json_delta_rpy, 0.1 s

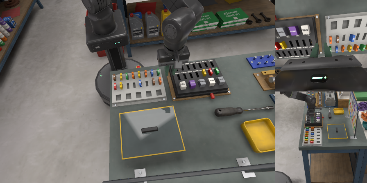R 562 257 81, 0 0 -100, -12 -99 0, 19. Base. Camera 926 81 588, -52 3 -86, 21 97 -9

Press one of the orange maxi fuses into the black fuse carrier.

{"arm": {"position": {"x": -1.5, "y": -11.1, "z": -6.1}}}
